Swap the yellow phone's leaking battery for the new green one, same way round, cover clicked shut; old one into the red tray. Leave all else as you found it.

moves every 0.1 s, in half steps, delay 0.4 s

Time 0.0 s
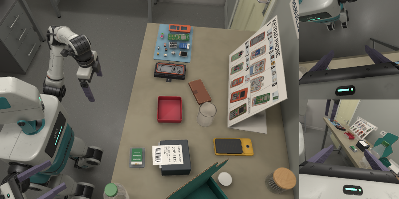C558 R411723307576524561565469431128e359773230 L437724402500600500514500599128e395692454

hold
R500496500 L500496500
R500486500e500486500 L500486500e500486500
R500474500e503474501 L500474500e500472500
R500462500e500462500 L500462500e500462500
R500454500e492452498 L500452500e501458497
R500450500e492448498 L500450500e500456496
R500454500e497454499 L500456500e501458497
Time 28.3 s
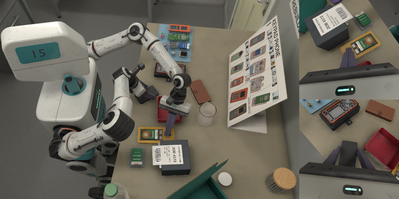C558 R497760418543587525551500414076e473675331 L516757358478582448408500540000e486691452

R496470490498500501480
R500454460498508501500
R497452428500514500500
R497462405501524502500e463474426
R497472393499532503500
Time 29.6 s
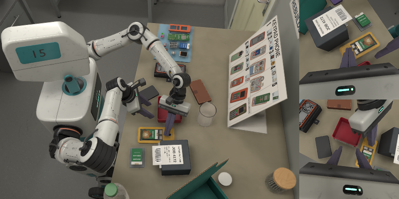C558 R498746381547588508516501401056e460669302 L514756358478583448408500540000e486690453

R503516482 L500522500
R501512494 L500526500
R501508502 L500534500
R503506501 L500540500
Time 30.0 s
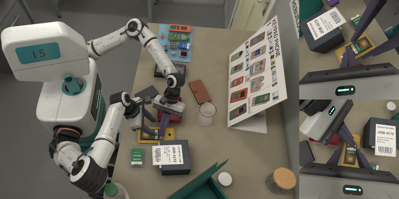C558 R501749361546589499497500400056e455673290 L509757358478583448408501540000e485688456

L498542501
hold
hold
hold
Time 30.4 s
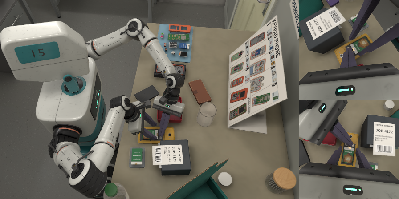C558 R501752359547588498497500400056e455674289 L509758358479582446408502539000e485689456

hold
hold
R507502496
R510502496
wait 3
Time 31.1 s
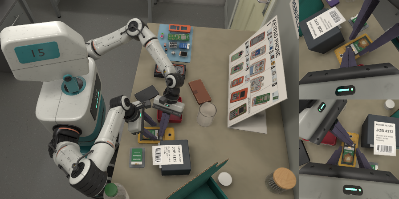C558 R501752359547588498497499400056e455674289 L509758358479581446408502539000e485690457

R498508489 L500544500
R493514485
R501520494 L500546500
R513524506501502502500 L500548500
R516524507
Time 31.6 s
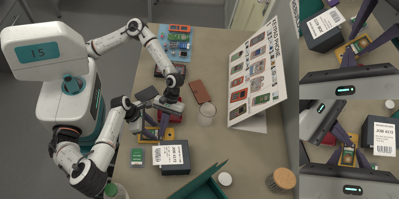C558 R502752359547588498497500400056e455675289 L509758358479581446408502539000e485690457

R510520501
R505512497
hold
hold
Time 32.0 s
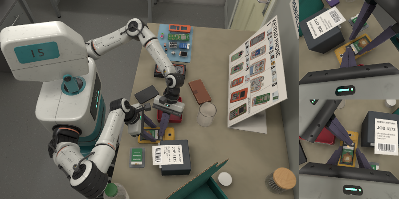C558 R501756359546589498496500400056e456676289 L509758358479581445408502539000e485690457

R505502497500500500460
R505502497500500500460
R505504497500500500460
hold
R505502497501500502460
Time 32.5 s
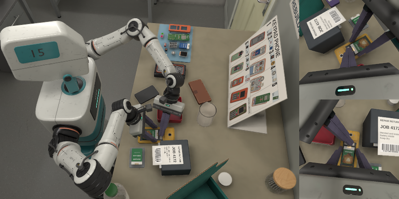C558 R502758359546589498496500400056e458677289 L509758358479581445408502539000e485690457

R503502498501500502490
R504502500501500502490
R506502498500500500490
hold
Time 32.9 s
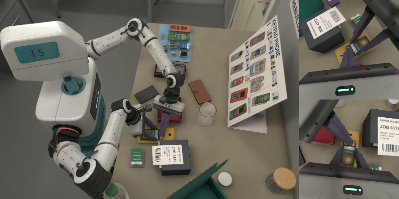C558 R502758359547588498496500400045e458676289 L509758358479581445408502539000e485690457

hold
hold
hold
hold
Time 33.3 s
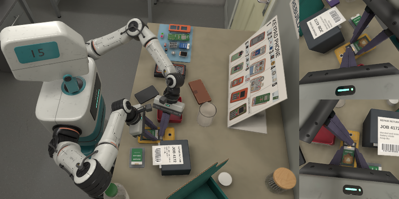C558 R502758359547589498496500400045e458676290 L509758358479581445408502539000e485690457

R505504497
hold
R505500497
R505496497 L497548499
R505488497
R503482498
R503486498
R505490497
R505494497
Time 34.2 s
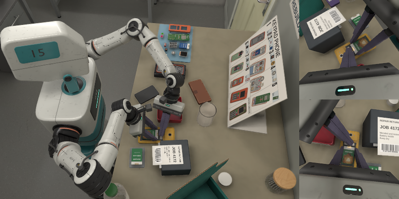C558 R502757359547588498496500400045e458676289 L510758358479581445408502539000e485690457

R503496498
hold
hold
hold
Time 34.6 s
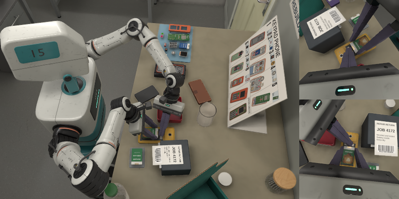C558 R502753359547588498496500400045e456676289 L510758358479581445408502539000e485690457

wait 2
R505506497
Re497496502
Le504506483
R505502497
hold
